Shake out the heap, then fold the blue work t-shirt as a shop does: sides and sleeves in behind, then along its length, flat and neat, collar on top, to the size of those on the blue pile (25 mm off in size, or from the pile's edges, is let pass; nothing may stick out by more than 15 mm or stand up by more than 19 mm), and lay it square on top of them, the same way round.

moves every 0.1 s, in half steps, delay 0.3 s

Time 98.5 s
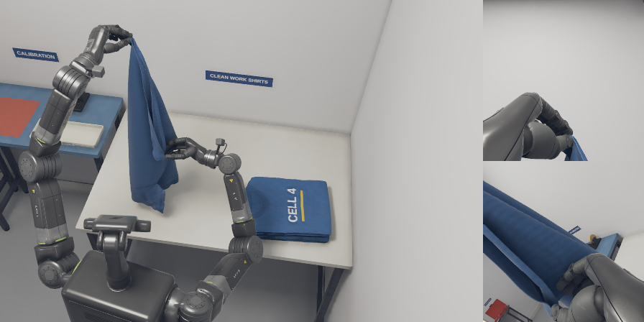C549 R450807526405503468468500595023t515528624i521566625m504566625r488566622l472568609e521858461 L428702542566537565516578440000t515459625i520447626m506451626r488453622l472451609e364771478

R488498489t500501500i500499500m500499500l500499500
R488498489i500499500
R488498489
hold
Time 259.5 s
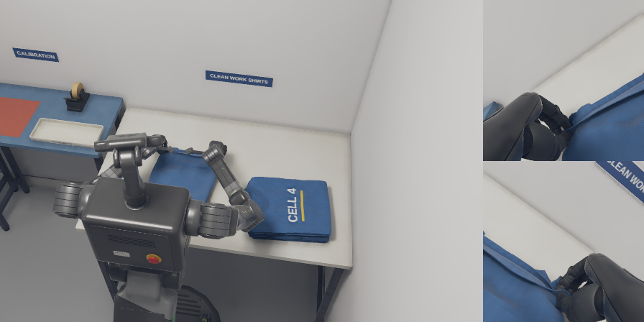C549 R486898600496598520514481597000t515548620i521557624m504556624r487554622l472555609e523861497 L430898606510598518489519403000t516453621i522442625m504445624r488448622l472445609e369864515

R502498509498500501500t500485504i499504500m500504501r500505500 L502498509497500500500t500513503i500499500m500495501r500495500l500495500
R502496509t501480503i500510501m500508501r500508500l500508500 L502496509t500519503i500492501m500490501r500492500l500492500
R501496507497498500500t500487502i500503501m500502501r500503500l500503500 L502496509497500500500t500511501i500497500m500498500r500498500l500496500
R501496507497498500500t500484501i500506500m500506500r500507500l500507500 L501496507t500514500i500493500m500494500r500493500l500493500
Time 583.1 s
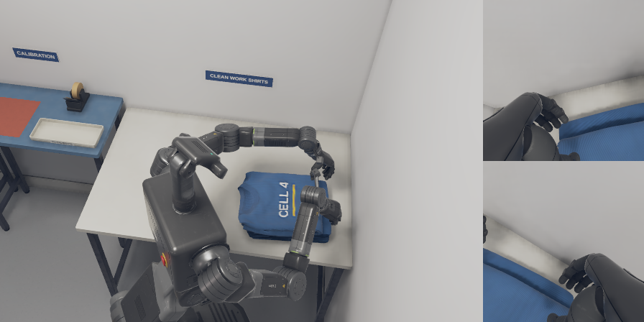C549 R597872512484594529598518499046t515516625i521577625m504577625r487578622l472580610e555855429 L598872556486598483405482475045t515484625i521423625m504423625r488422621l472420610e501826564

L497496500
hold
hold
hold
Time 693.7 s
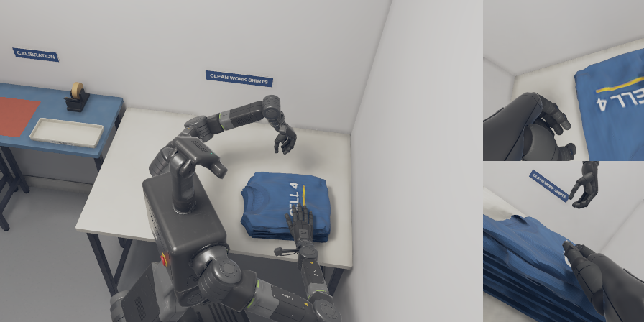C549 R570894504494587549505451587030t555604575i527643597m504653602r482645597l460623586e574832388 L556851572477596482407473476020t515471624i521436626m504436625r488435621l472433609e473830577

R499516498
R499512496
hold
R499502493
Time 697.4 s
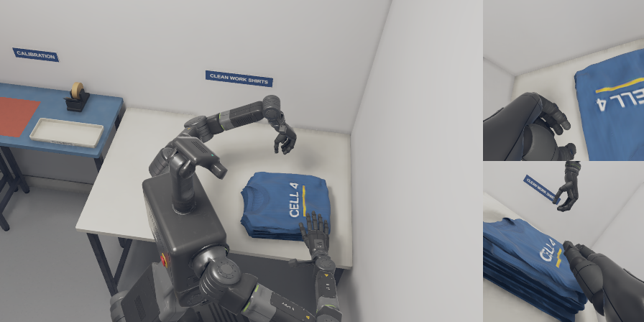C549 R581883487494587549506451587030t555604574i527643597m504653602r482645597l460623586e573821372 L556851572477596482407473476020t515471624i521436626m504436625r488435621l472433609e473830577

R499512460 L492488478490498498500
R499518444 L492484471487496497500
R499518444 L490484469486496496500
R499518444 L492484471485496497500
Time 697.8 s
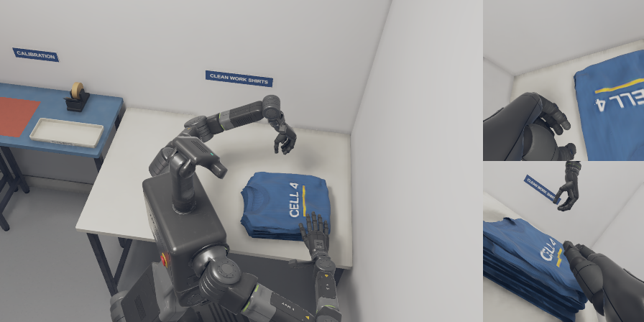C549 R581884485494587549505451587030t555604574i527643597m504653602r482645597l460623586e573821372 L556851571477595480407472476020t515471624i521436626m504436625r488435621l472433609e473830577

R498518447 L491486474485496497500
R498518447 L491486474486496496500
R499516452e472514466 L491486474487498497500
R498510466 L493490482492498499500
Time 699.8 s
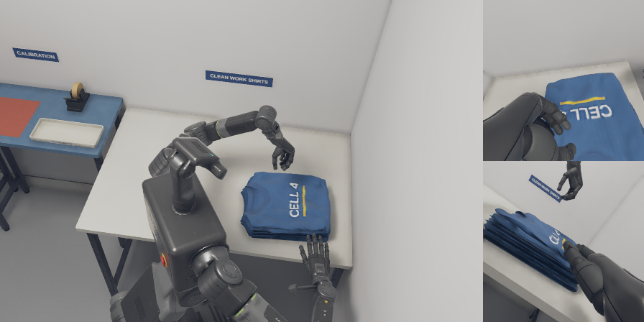C549 R581890467494587549505451587030t555604574i527643597m504653602r482645597l460623586e563826357 L553846545483592464407473476020t515471624i521436626m504436625r488435621l472433609e473836574

hold
L499498480
L499498457
L499498442
L497498443
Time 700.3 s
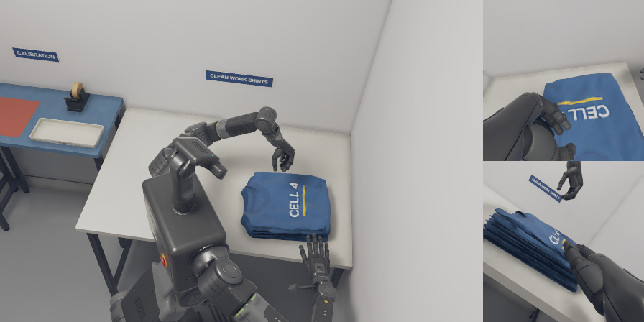C549 R581890467494587549505451587030t555604574i527643597m504653602r482645597l460623586e563826357 L553846544483591463407473476020t515471624i521436626m504436625r488435621l472433609e474836574

L499498444
L498498447
L499498464
hold
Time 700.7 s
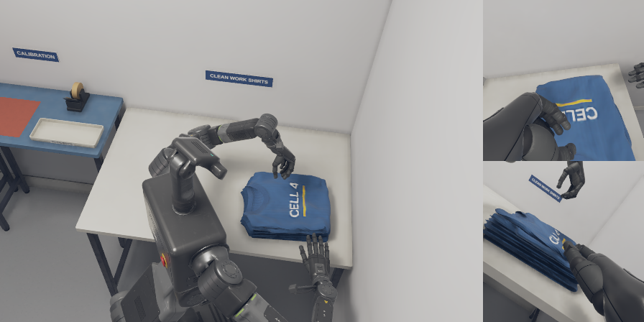C549 R581890467494587549505451587030t555604574i527643597m504653602r482645597l460623586e563826357 L553846536483592464407473476020t515471624i521436626m504436625r488435621l472433609e477837572

hold
hold
hold
hold
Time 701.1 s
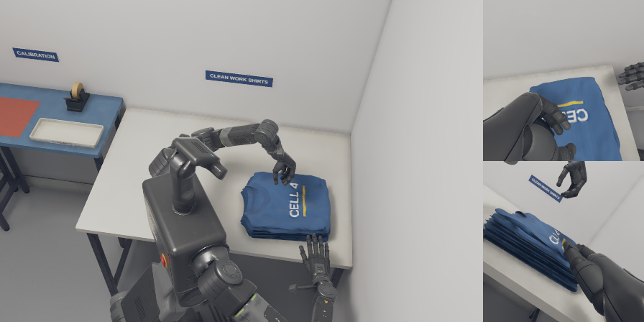C549 R581890467494587549505451587030t555604574i527643597m504653602r482645597l460623586e563826357 L553846528483592464407473476020t515471624i521436626m504436625r488435621l472433609e480839570

hold
hold
L496500501
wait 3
R496514508491500502500
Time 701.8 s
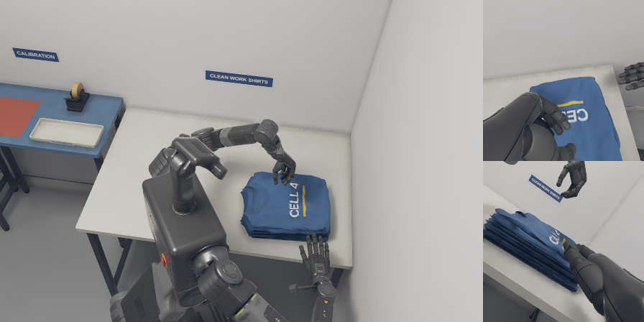C549 R581890467494587549505451587030t555604574i527643597m504653602r482645597l460623586e563826357 L553846529483591463407473476020t515471624i521436626m504436625r488435621l472433609e480839570

R495530519483500501500
R496540527477500500500 L500498500
R496538524479500499500
R497530518487500500500
R497524513
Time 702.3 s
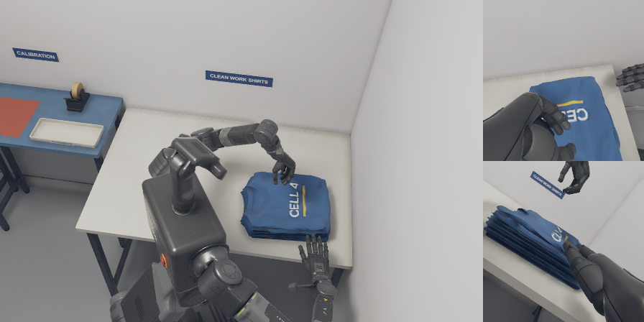C549 R580893468493589545506455589030t555604574i527643597m504653602r482645597l460623586e565825360 L553846528483591463407473476020t515471624i521436626m504436625r488435621l472433609e479839570

R498520507
R498518507
R499510508
R497504513
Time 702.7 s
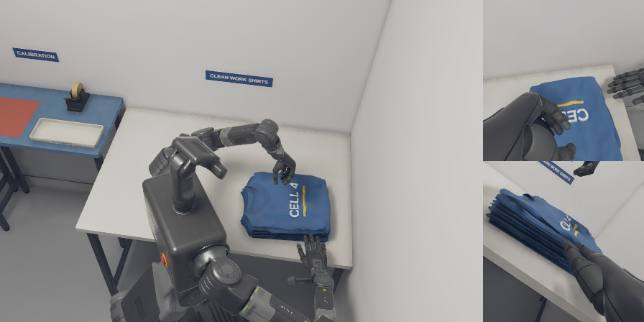C549 R580899472493593536506464593030t555604574i527643597m504653602r482645597l460623586e571823368 L553846529483591463407473476020t515471624i521436626m504436625r488435621l472433609e480839570

R499498514
R499498514
R500498513
R499498511
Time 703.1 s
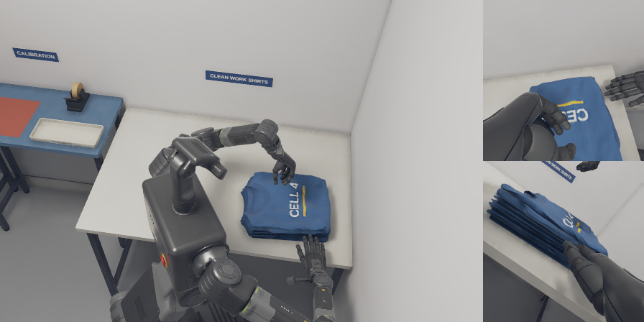C549 R580903473493593536506464593030t555604574i527643597m504653602r482645597l460623586e571825370 L553846529483591463407473476020t515471624i521436626m504436625r488435621l472433609e480839570

R497498513
R497496513
R497496513
R499498511
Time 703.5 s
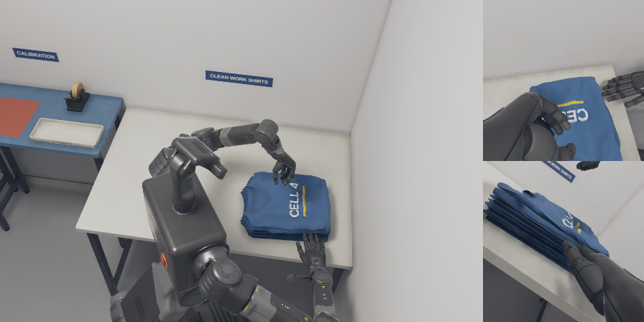C549 R580903476493593536506464593030t555604574i527643597m504653602r482645597l460623586e572825372 L553846529483591463407473476020t515471624i521436626m504436625r488435621l472433609e480839570

R497498513
R499498511
R499498508
R498498501
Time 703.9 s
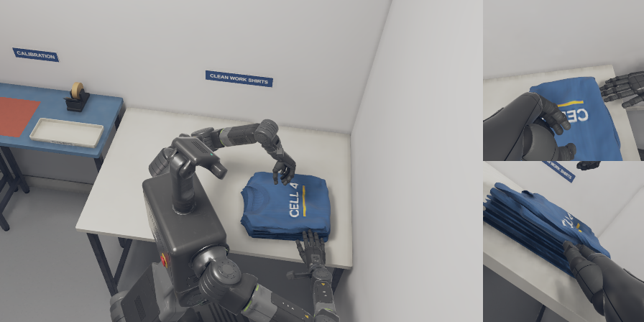C549 R580902478493593536506464593030t555604574i527643597m504653602r482645597l460623586e573825374 L553846529483591463407473476020t515471624i521436626m504436625r488435621l472433609e480839570

R498496488
R498496476
R499496470
R498496468
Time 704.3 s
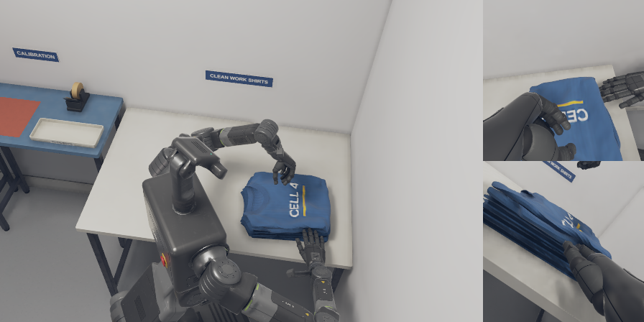C549 R580903480493593536506464593030t555604574i527643597m504653602r482645597l460623586e573825376 L553846529483591463407473476020t515471624i521436626m504436625r488435621l472433609e480839570

R499496470
R495498471
R471498480
R443498490
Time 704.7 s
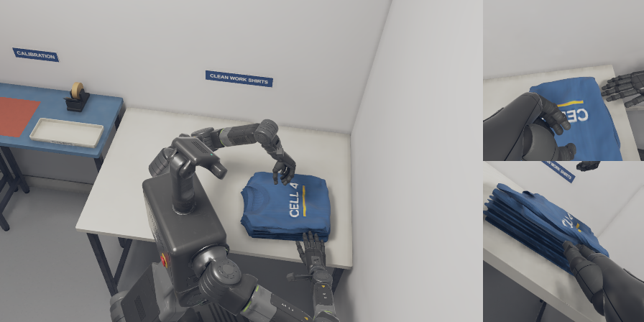C549 R580902476493593536506464593030t555604574i527643597m504653602r482645597l460623586e572825371 L553846529483591463407473476020t515471624i521436626m504436625r488435621l472433609e479839570

R423498498
R422498502
R422498502
R423498500
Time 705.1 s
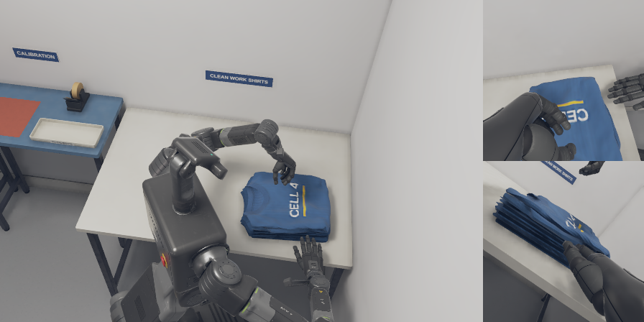C549 R577902472493593536506464593030t555604574i527643597m504653602r482645597l460623586e570824367 L553846529483591463407473476020t515471624i521436626m504436625r488435621l472433609e480839570

R422500499
R426498501e503504510
R450500505e507502515
R476498509e508500517
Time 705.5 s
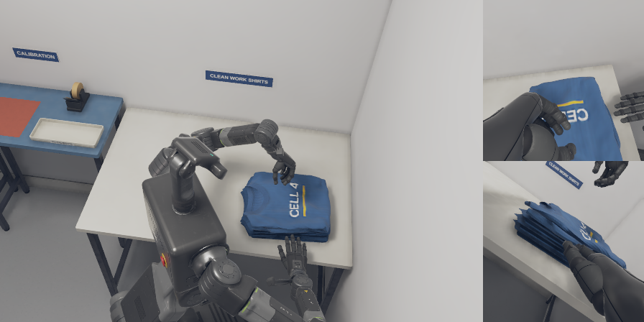C549 R561902472493593536506464593030t555604574i527643597m504653602r482645597l460623586e569825366 L553846529483591463407473476020t515471624i521436626m504436625r488435621l472433609e480839570

R499500511e506500513
R500498513e506500513
R500498513e506500513
R499498511e506502513
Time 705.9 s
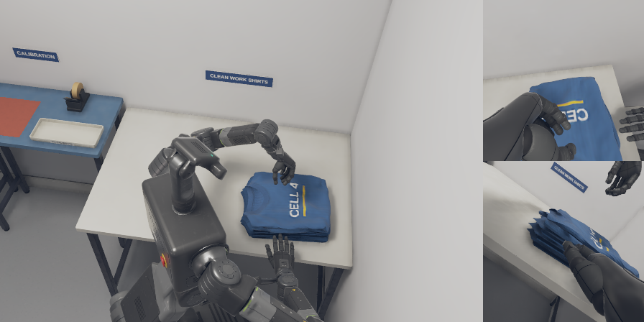C549 R551902473493593536506464593030t555604574i527643597m504653602r482645597l460623586e570825369 L553846529483591463407473476020t515471624i521436626m504436625r488435621l472433609e480839570

R499498511e506500511 L497498500
R499498511e504502512
R499498511e506500513
R499498511e506500513
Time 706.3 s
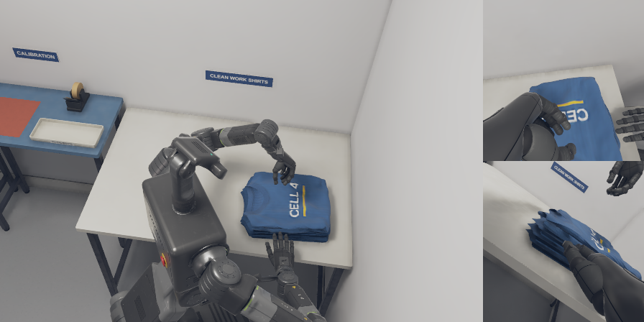C549 R551902475493593536506464593030t555604574i527643597m504653602r482645597l460623586e571825371 L553846529483591463407473476020t515471624i521436626m504436625r488435621l472433609e479839570

R499498511e506500513
R499498511e503502513
R499498511e503502513
R499498511e503502513
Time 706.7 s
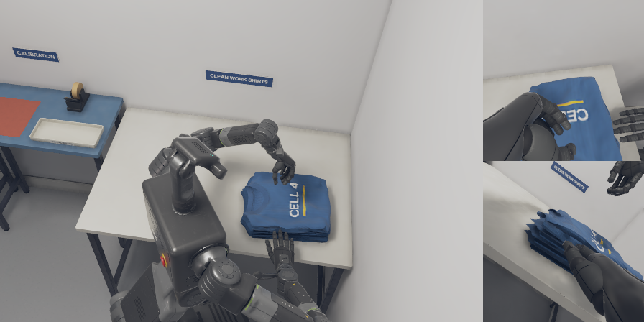C549 R551902477493593536506464593030t555604574i527643597m504653602r482645597l460623586e572826374 L553846529483591463407473476020t515471624i521436626m504436625r488435621l472433609e479839570

R499498511e504502515
R499498511e506500513
Re503502510
hold
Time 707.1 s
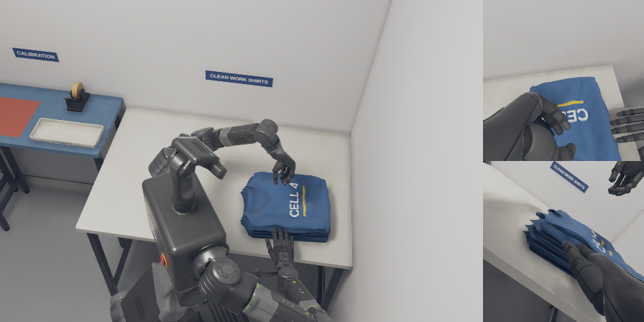C549 R551902480493593536506464593030t555604574i527643597m504653602r482645597l460623586e573826376 L553846529483591463407473476020t515471624i521436626m504436625r488435621l472433609e479839570

R500498490
R499496480
R499496473
R499496473
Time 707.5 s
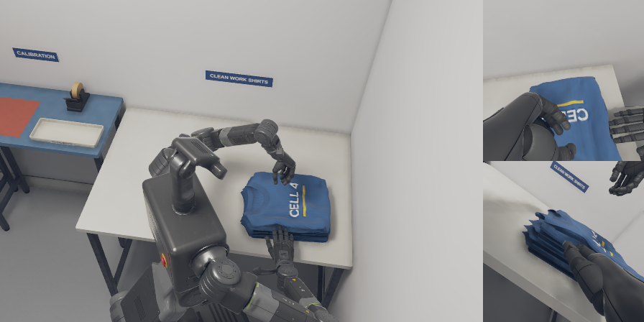C549 R551902481493593536506464593030t555604574i527643597m504653602r482645597l460623586e574826378 L553846529483591463407473476020t515471624i521436626m504436625r488435621l472433609e480839570

R499498473
R499496473
R499496473
R498496476
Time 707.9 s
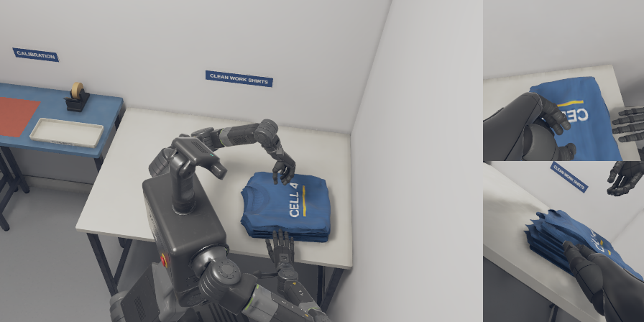C549 R551902477493593536506464593030t555604574i527643597m504653602r482645597l460623586e572825373 L553846529483591463407473476020t515471624i521436626m504436625r488435621l472433609e480839570

R497498484
R498498491
hold
hold
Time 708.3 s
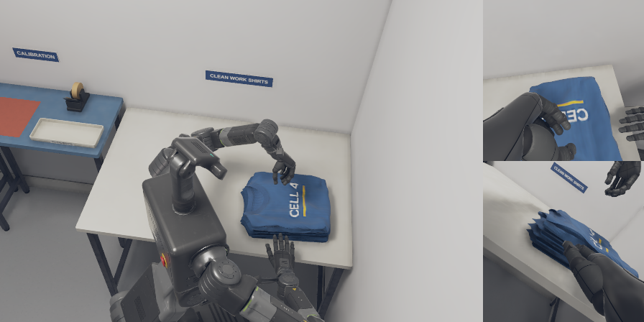C549 R551902472493593536506464593030t555604574i527643597m504653602r482645597l460623586e570825368 L553846529483591463407473476020t515471624i521436626m504436625r488435621l472433609e480839570

hold
R498480504503500500500
R496462508507500499500
R495448509510500497500
R493452511510500497500
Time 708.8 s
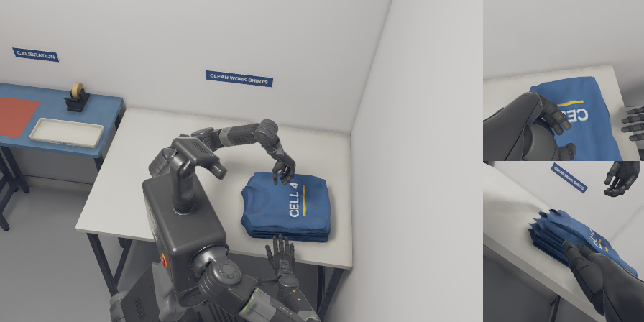C549 R551901471493593536506464593030t555604574i527643597m504653602r482645597l460623586e570825367 L553846529483591463407473476020t515471624i521436626m504436625r488435621l472433609e480839570

R493466526509500498500
R494484546508500501500
R495496558508500501500
R494500559507500499500
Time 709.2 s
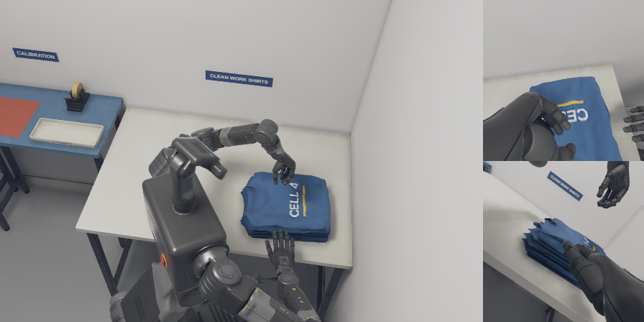C549 R550895473494591540506460591030t555604574i527643597m504653602r482645597l460623586e569823365 L553846529483591463407473476020t515471624i521436626m504436625r488435621l472433609e480839570

R494498559507500499500
R493498555507500499500
R496504534
R497512515
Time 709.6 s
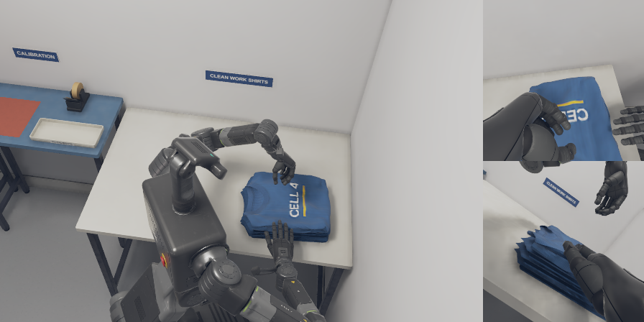C549 R549892483494589546505455589030t555604574i527643597m504653602r482645597l460623586e571827371 L553846529483591463407473476020t515471624i521436626m504436625r488435621l472433609e480839570

R500516500
R499516498e494512502
R499514498e496508501
R499516498
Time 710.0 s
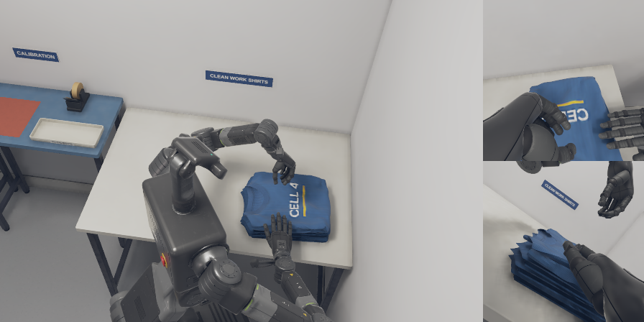C549 R549892490494587548505452588030t555604574i527643597m504653602r482645597l460623586e572831377 L553846529483591463407473476020t515471624i521436626m504436625r488435621l472433609e480839570

R497516500
R500516500
R499516498
R499514498
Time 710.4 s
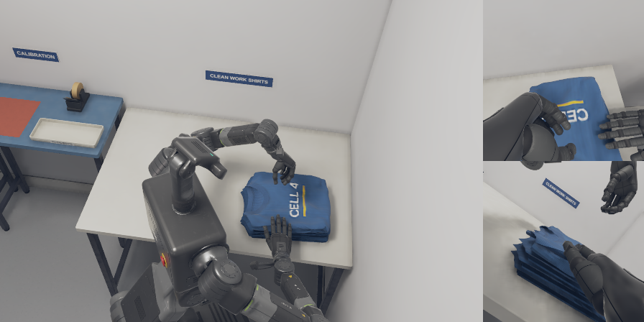C549 R549896490494587548505452588030t555604574i527643597m504653602r482645597l460623586e570833378 L553846529483591463407473476020t515471624i521436626m504436625r488435621l472433609e479839570

R499510498
R498508501
R498506501
R500506503
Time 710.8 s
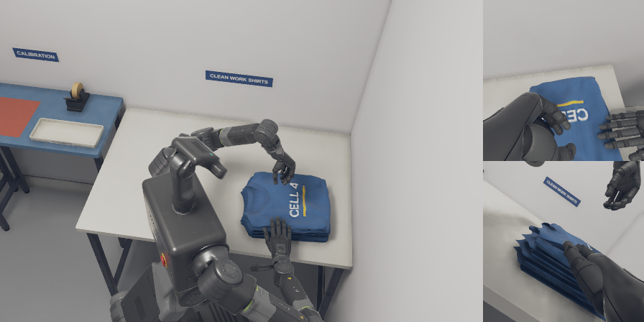C549 R549899491494587548505452587030t555604574i527643597m504653602r482645597l460623586e569836377 L553846529483591463407473476020t515471624i521436626m504436625r488435621l472433609e479839570

hold
R500504500
R499504498
R499504498
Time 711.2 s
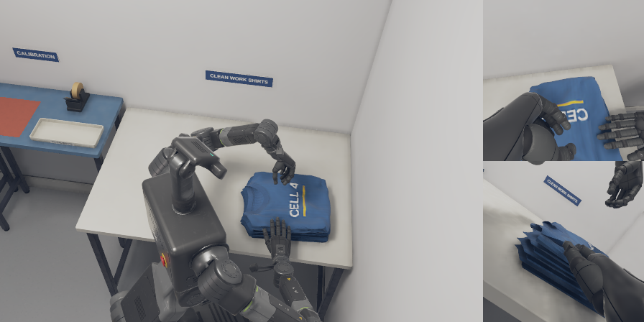C549 R549901491494587548505452587030t555604574i527643597m504653602r482645597l460623585e568838378 L553846529483591463407473476020t515471624i521436626m504436625r488435621l472433609e479839570

R499502498
Rl500500499
Ri500500499
hold
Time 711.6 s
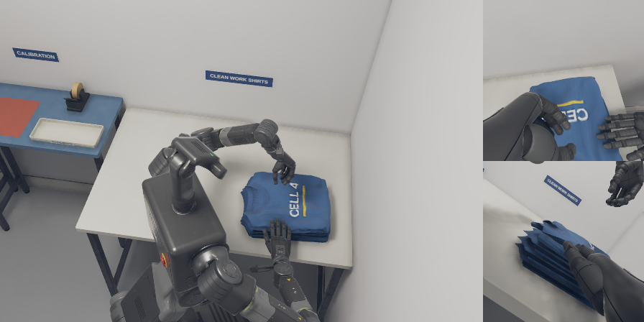C549 R549902491495587549505452587030t555604574i527643597m504653602r482645597l460623585e567839378 L553846529483591463407473476020t515471624i521436626m504436625r488435621l472433609e479839570

hold
Rl499500501
R499492498i500500501r501500500
R499484498l500499502
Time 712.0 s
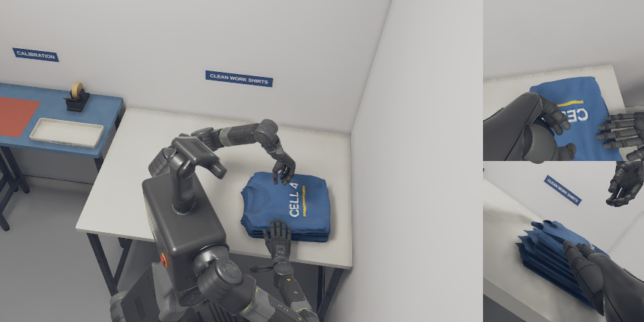C549 R549902491495587549505452587030t555604574i527643596m504653602r482645597l460623584e567839377 L553846529483591463407473476020t515471624i521436626m504436625r488435621l472433609e479839570

R500478500
R500476500
R497476500
R499476498l500500499
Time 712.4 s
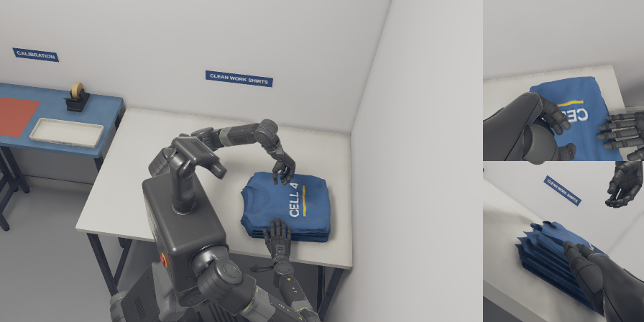C549 R549901491494587548505452587030t555604574i527644597m504653602r482645597l460623585e568838377 L553846529483591463407473476020t515471624i521436626m504436625r488435621l472433609e479839570

R499476498
R500478497l500500499
R505480481
R511482460
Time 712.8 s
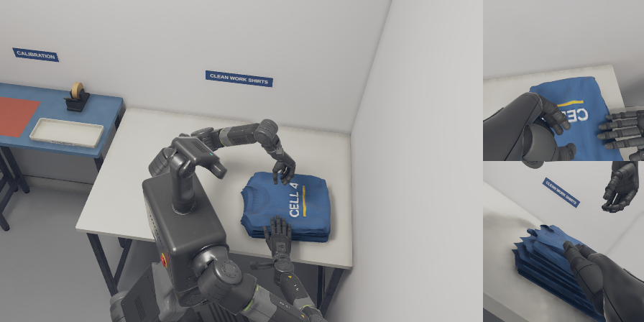C549 R549896491494587548505452587030t555604574i527643597m504653602r483645597l460622586e570835378 L553846529483591463407473476020t515471624i521436626m504436625r488435621l472433609e479839570

R517484445
R517486442
R516486443
R517484445
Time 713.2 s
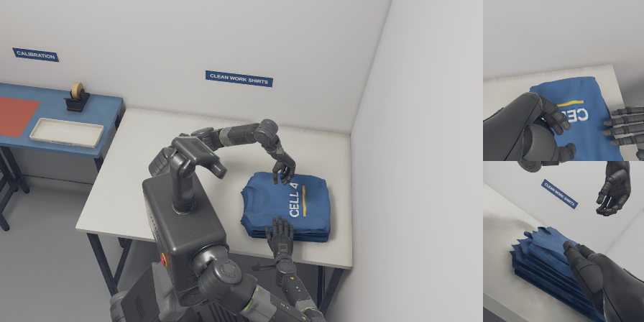C549 R550893486495587548505452588030t555604574i527643597m504653602r483645597l460622585e570831374 L553846529483591463407473476020t515471624i521436626m504436625r488435621l472433609e479839570

R517486445
R517486448
R509490464
hold
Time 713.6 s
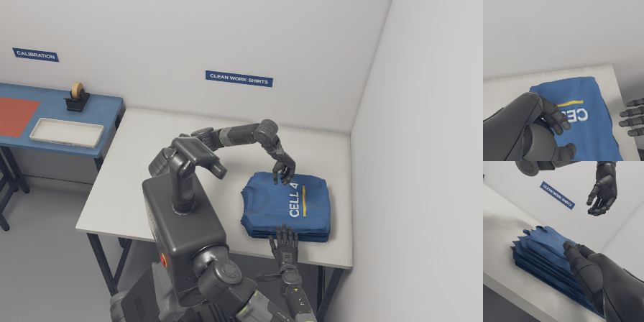C549 R554890476495587549505452587030t555604574i527643597m504653602r483645597l460622585e566828363 L553846529483591463407473476020t515471624i521436626m504436625r488435621l472433609e479839570

hold
hold
hold
hold
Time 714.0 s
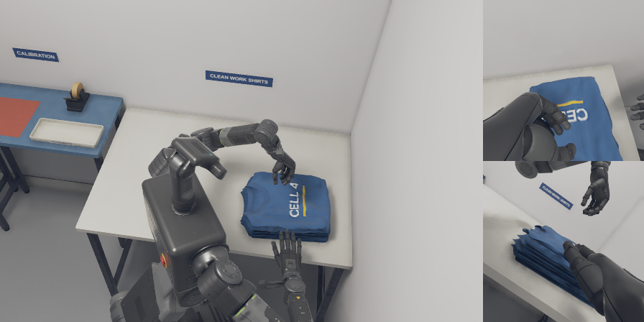C549 R555889470494587549505452587030t555604574i527643597m504653602r483645597l460622585e562826355 L553846528483591463407473476020t515471624i521436626m504436625r488435621l472433609e479839570

R500500500
R500500503
hold
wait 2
R508500488 L499498521
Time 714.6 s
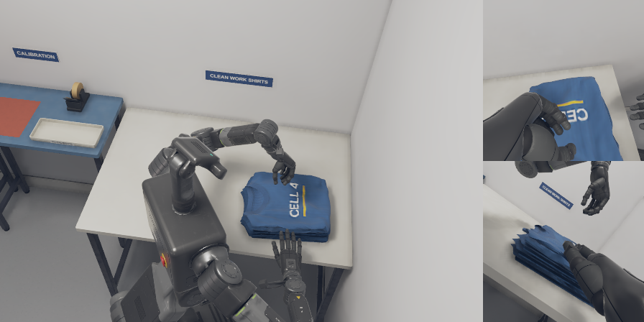C549 R556889470494587548505452587030t555604574i527643597m504653602r483645597l460622585e562826355 L553846529483591463407473476020t515471624i521436626m504436625r488435621l472433609e479839570

R518500478 L500498541
R524502470 L498498555
R524502473 L498498555
R526502471 L500498557501500502500
